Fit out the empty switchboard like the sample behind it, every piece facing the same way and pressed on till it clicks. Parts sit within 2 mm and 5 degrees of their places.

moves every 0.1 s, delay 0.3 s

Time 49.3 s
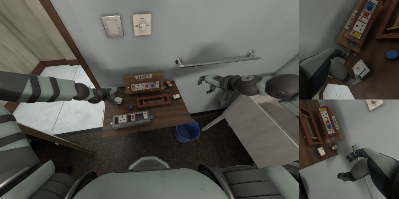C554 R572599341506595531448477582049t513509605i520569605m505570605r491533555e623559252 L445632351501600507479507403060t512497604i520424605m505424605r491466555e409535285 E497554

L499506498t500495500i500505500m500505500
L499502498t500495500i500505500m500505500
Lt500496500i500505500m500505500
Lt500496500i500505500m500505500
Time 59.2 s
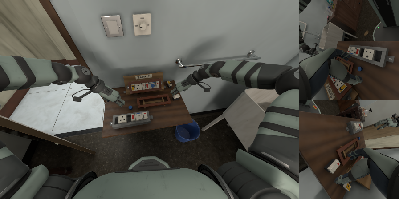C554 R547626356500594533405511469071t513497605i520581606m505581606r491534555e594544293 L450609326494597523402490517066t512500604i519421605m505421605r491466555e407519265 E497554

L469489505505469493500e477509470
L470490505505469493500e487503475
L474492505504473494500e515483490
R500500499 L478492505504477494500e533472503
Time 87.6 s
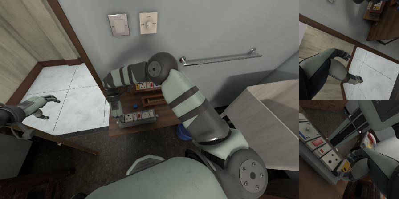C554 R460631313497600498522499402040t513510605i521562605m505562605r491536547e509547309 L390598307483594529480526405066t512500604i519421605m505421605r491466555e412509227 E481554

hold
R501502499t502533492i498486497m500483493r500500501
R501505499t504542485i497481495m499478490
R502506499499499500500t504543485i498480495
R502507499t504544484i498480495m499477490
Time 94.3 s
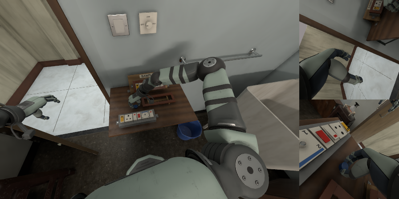C554 R476645340500600501402501481019t513520605i521551605m505551606r492534550e556560325 L389598307483594529480526405066t512500604i519421605m505421605r491466555e412509227 E481554

R502464498503501503500t501520495
R507453491508505508500i498492497m499489495r500501499
R514452484512511511500r500501499
R523468474505518507500t502521494i498491497
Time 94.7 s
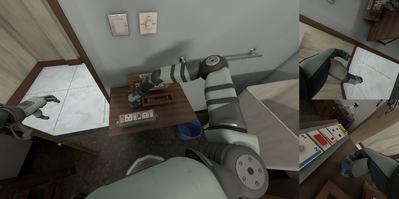C554 R476637339498600503402499481019t513520605i521551605m506551606r492535548e559555324 L390598307483594529480526405066t512500604i519421605m505421605r491466555e412509227 E481554

R528488467495524501500t502523493i498490497m499488495r500501499
R527499468489525495500e517494490
R524503472488522492500
R517506480492516494500
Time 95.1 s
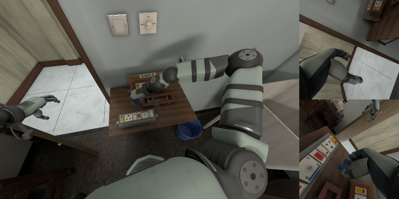C554 R484623330491599511401490507019t513520605i520552605m506551606r491536547e576548317 L389597307483594529480526406066t512500604i519421605m505421605r491466555e411509227 E481554

R510508487496509497500
R505508494499504499500
R502507498
R500505499
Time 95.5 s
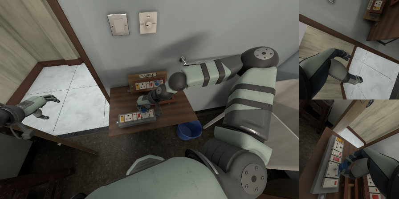C554 R492625321500600500405500532018t513520605i520551605m506551606r491536547e578546315 L389597308483594529480526405066t512500604i519421605m505421605r491466555e412509227 E481554

hold
R500501499
R501501499
R501501499
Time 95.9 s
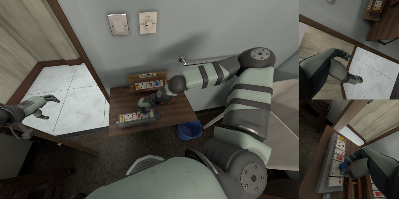C554 R492627320501600500406501533018t513520605i520551605m506551606r491536547e577547316 L389597307483594529480526405066t512500604i519421605m505421605r491466555e412509227 E481554

hold
hold
hold
hold
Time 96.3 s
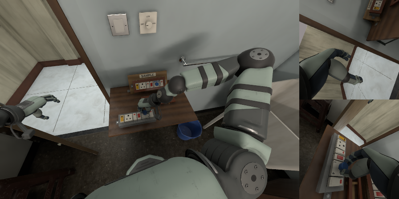C554 R492628320501600500406501533018t513520605i520551605m506551606r491536547e577547316 L389597307483594529480526405066t512500604i519421605m505421605r491466555e412509227 E481554

hold
R500499499
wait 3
R501501499
R501503499
R501506499500500501500
R501509500
R501508500
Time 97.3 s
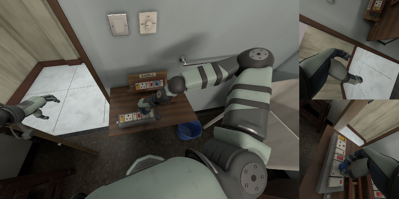C554 R492628320501600500406501533018t513520605i520551605m506551606r491536547e577547316 L389597307483594529480526405066t512500604i519421605m505421605r491466555e412509227 E481554

R500505499
hold
hold
hold
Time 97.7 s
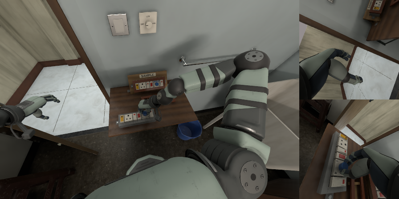C554 R492632320500600500406500533018t513520605i520551605m506551606r491536547e577549317 L389597307483594529480526405066t512500604i519421605m505421605r491466555e412509227 E481554

R502500499t501512497i499495498m499494497
R502500498t500499500i500499500m500499500
R502500498i500501500m500501500
hold
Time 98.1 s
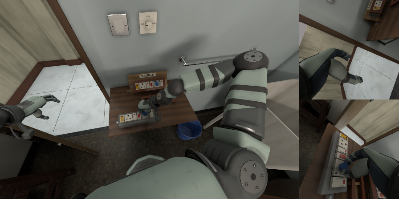C554 R492632320500600500406500533019t513520605i520552605m506551606r491536547e577550317 L389597307483594529480526405066t512500604i519421605m505421605r491466555e412509227 E481554

Rt500499500i500501500m500501500
Ri500501500
Rt500496499i500505499m500505499
R501498499t500494499i499510499m500511498r500499504
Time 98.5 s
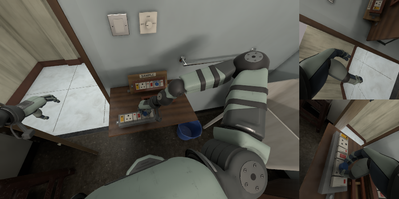C554 R493632320500600500406500533023t513518605i520554606m506553607r491536547e578550317 L389597307483594529480526405066t512500604i519421605m505421605r491466555e412509227 E481554

R503492499m500513498r500498505
R505487498t500498500i500506500m500507499r500498506
R511490495t500502500m500501500r500499504
R516497492r500500503
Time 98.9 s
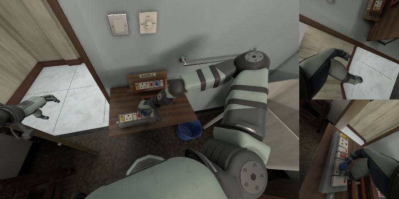C554 R493632320500600500406500533034t513514604i520560605m506561605r492535549e578550317 L389597307483594529480526405066t512500604i519421605m505421605r491466555e412509227 E481554

R513504494r500500502
R507508497
R503509499
R501508499
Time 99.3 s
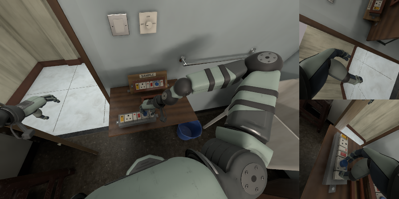C554 R498629318500600500406500533037t513515604i520564605m506564605r492534554e584549314 L389597307483594529480526405066t512500604i519421605m505421605r491466555e411509227 E481554

R501510499m500500501
R502512499i500501501
R503513499m500501502
R504513499i500503502m500503502
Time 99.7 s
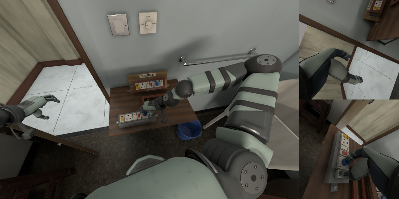C554 R498631318498600501406498533035t513515604i520562604m505563604r492534555e584551314 L389597308483594529480526405066t512500604i519421605m505421605r491466555e411509228 E481554

R504514498i500504502
R504515498i500505502m500505503
hold
Ri500506502m500506503
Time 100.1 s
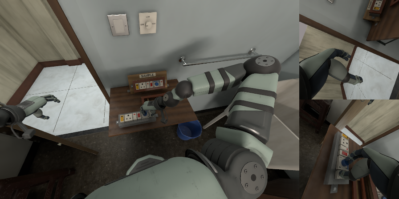C554 R497631319497600501406496533033t513515604i520560604m505561604r492534555e585552315 L389597308483594529480526406066t512500604i519421605m505421605r491466555e411510228 E481554

Ri500507502m501507503
Ri501508502
R504514499t500499500i501509502m501509503
R502507499499500498500t500495500i501514501m501514502
R500500499500500500500t500492501i500519501m501519502
R498499499t500489500i500524498m501523500
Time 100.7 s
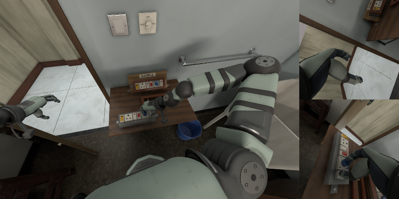C554 R497631319496600501406496533033t513515604i520561605m505561605r492534555e585552315 L389597308483594529480526406066t512500604i519421605m505421605r491466555e411510229 E481554

R499498501500501499500t500489500i500513498m501523498
R504498508502509500500t500488499i500505499m500509498e502502500
R509499518504517502500t500488500i500503501m499502500
R514500527505523503500t500489499i500504500m499501501
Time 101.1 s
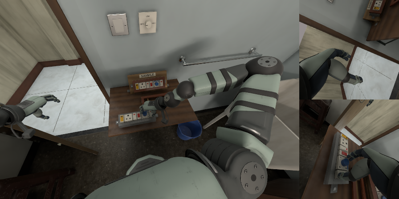C554 R497630318496600501406496533063t513506605i520582605m506582606r492534555e585551313 L389597308483594529480525405066t512500604i519421605m505421605r491466555e412509227 E481554

R516501532506527504500t500492499i500504500
R517501532507529505500
R517502529506529505500
R517501527506529506500
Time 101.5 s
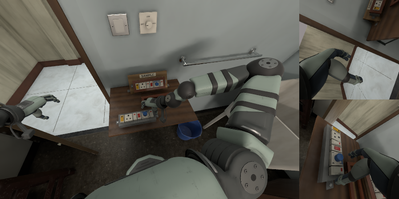C554 R502630328494599509419490557081t512492604i520588605m505589605r492534555e588553313 L389597307483594529480526405066t512500604i519421605m505421605r491466555e411509227 E481554

R518501527506528507500
R516501525506526508500e481499510
R514502523505522507500
R509501516503515505500
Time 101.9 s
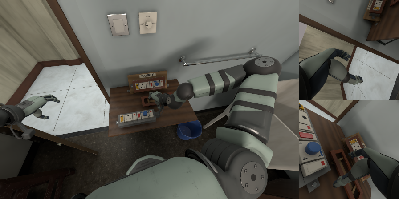C554 R508631340492598519447479582081t512489603i520587605m505590606r492534555e585552314 L389597307483594529480526405066t512500604i519421605m505421605r491466555e412509227 E481554

R505500509502509503500
R503499504501505502500
R502499501500503501500
R501500500
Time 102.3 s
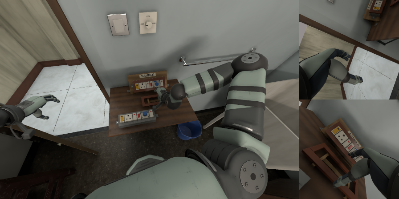C554 R514632350490595529478470593081t512489603i520587605m505590606r492534555e577551317 L389597307483594529480526405066t512500604i519421605m505421605r491466555e412509227 E481554

hold
R501500499
hold
hold
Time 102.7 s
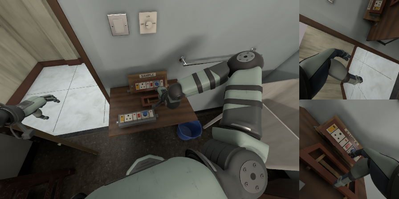C554 R515632351490595530483469593081t512489603i520587605m505590606r492534555e575551318 L389597307483594529480526405066t512500604i519421605m505421605r491466555e412509227 E481554

Rt500498499i500506498m500501499r500500501
Rt500491496i499513494m500507496r500499511
Rt499485491i498519489m499515491r498520536
Rt498483488i498517487m498516489r497553540
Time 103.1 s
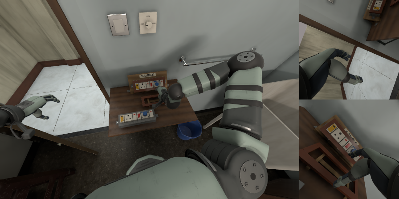C554 R515632351490595530483469593081t512489603i520587605m505590606r492534555e575551318 L389597307483594529480526405066t512500604i519421605m505421605r491466555e412509227 E481554

Rt500487489i499512489m498514489r497576519
Rt501493493r500560498
hold
Rr501509494
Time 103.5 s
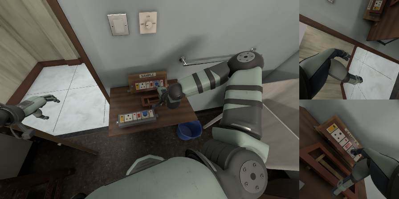C554 R515632351490595530483469593081t511471592i518607593m504606594r489580599e575551318 L389597307483594529480526405066t512500604i519421605m505421605r491466555e412509227 E481554

Rt500501501i500499501m500498501r500498502
R500500499499500499500t500505505i500495505m500495505r500493506
R500500500497500499500t500508507i500492507m500491507r500489508
R499500501496500499500t500511508i500490508m500490508r500488508
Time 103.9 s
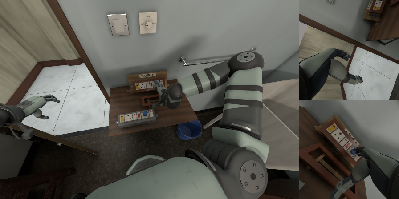C554 R515632351490595530483469593081t513469589i518609590m503610591r489609589e575551318 L389597307483594529480526405066t512500604i519421605m505421605r491466555e412509227 E481554

R500501501496500499500t500509506i500489508m500489508r500494504
R500501500497500499500t500506504i500494504m500495504r500495503
R500501500497500499500t500505503i500494504m500495503r500497502
R499500501496500498500t500505503i500496502m500496502r500497502
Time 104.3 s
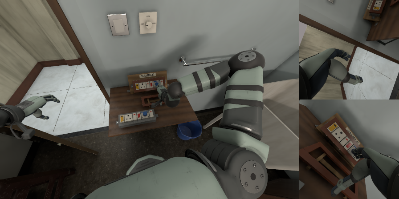C554 R515632352492596525483474595081t513479598i518599599m503599600r490597598e575550318 L389597307483594529480526405066t512500604i519421605m505421605r491466555e412509227 E481554

R499501501495500498500t501500500i500494502m500496501
R499503503490500496500t500495497i500498501m500498501
R499507505485500495500t500499499
R499515505487500496500t500504501i500500499
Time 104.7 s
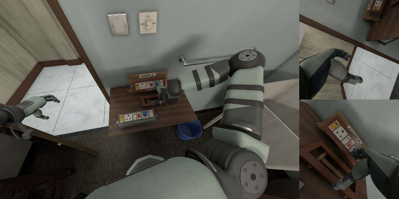C554 R514633352494598519482480596081t513485601i518592603m503593603r490594600e574549318 L389597307483594529480526405066t512500604i519421605m505421605r491466555e412509227 E481554

R499523503492500497500t500512504i500495501m500498500
R500521501496500498500t500498499i500501499m500500499
R501514499t500498500m500501500
R501507499t500500501i500502499m500500501
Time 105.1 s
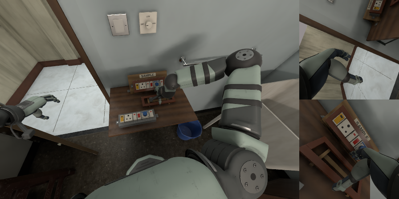C554 R514640354501600501481499598081t513487601i518590603m503593604r490594601e571550320 L389597307483594529480526405066t512500604i519421605m505421605r491466555e412509227 E481554

R501504499t500511503i500496501m500497501
Rt500503501i499500500m500499500
R500500499t500498499i500502500m500501499
Rt500494498
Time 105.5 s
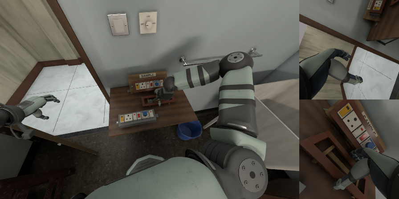C554 R514644354501600500481500598081t513486602i518592602m503593604r490594601e570552321 L389597307483594529480526405066t512500604i519421605m505421605r491466555e412509227 E481554

hold
Rt500500501i500497502m500499501r500497501
Rt500504502i500494503m500496502r500494502
Rt500505502
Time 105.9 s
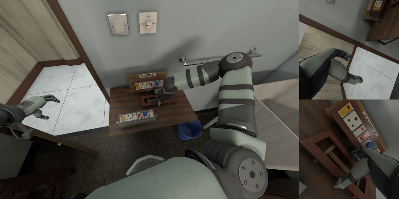C554 R514644354501600500481500598081t513487601i518593602m503593603r490594601e570553321 L389597307483594529480526405066t512500604i519421605m505421605r491466555e412509227 E481554

Rt500505502i500495502m500495501r500496501
Ri500495501m500496500r500495500
Rt500498499i500501500m500495500
Rm500495500r500496500
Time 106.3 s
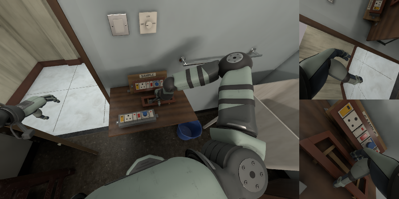C554 R514644354501600500481500598081t513490603i518587605m503589605r490588602e570553321 L389597307483594529480526405066t512500604i519421605m505421605r491466555e412509227 E481554

Ri500501500m500494501r500501500
Rm500494500r500501500
Rt500505501i500496501m500499500r500499500
Rt500515504i500491502m500498500
